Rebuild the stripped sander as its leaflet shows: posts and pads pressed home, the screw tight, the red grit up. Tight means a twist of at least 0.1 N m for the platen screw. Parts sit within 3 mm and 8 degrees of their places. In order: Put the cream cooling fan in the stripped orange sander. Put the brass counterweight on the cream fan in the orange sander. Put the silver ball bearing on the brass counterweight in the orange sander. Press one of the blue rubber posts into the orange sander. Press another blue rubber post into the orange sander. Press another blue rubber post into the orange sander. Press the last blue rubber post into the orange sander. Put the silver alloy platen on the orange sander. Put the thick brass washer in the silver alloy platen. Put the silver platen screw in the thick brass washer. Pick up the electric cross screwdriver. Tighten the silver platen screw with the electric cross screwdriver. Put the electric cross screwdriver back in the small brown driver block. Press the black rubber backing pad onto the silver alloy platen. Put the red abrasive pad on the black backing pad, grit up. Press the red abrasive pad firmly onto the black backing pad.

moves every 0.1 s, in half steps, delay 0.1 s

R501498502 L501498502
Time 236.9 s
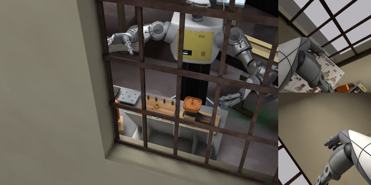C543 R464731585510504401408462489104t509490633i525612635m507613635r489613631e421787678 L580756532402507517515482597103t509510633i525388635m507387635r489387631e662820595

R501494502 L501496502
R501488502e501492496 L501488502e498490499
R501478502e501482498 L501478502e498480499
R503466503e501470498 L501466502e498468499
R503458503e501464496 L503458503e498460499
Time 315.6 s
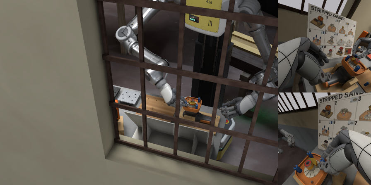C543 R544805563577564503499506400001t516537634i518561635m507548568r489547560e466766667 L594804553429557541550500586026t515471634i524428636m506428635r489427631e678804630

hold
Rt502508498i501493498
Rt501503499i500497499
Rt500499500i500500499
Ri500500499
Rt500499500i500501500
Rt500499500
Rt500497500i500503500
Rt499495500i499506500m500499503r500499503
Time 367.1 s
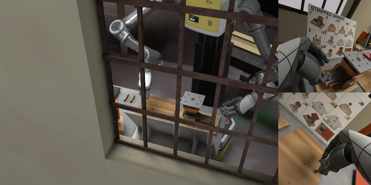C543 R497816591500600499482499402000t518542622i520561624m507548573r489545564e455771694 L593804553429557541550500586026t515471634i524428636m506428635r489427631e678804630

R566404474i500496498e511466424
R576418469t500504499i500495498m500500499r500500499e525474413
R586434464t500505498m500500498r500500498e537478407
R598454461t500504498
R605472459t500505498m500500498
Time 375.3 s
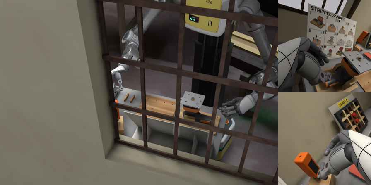C543 R451789570509553416401499489010t517532623i518569624m507547580r489544571e473793698 L593804553429557541550500586026t515471634i524428636m506428635r489427631e678804630

hold
hold
hold
Rt499497503i499504504m500500505r500499501
Rt497486510i498518511m499501521r500498514
Rt494470512i501532512m498523545r499508540
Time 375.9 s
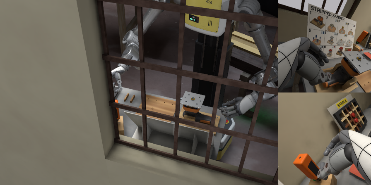C543 R451789570508553415400499490011t516532623i518570625m507547581r489543571e474794698 L593804553429557541550500586026t515471634i524428636m506428635r489427631e678804630

Rt494465507i506534506m497554548r498548557
Rt495472500i506520500m498562531r498567544
Ri506510498m502543510r501557518
Rm503519500r502524501
Ri502503499r501511498
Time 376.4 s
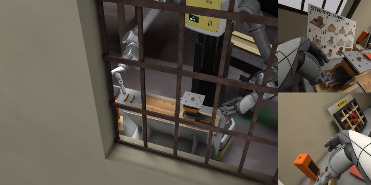C543 R451789570508553415400499490100t509492634i523609636m504607636r487603633e474794698 L593804553429557541550500586026t515471634i524428636m506428635r489427631e678804630

R501500498t501504501i501497501m501498500r500500499
R503510476501500498500t501507500i500493500m500493500r500496499
R505520449t502510500i500490500m500490500r500490500
R507524429t502510500i500490500m500489500r500490500e519490433
R507520423t501505500i500496500m500489500r500494500e518484428
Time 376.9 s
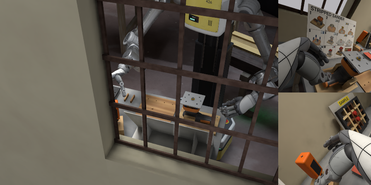C543 R452791564509553415401500490091t510498634i525604636m507606635r489605631e475793693 L593804553429557541550500586026t515471634i524428636m506428635r489427631e678804630

R507514431t501505500i500495500m500495500r500495500
R506508447t501504500i500496500m500496500r500496500
R504502472i500496500r500497500
R502498492t500506500m500497500
Rt500501500m500499500
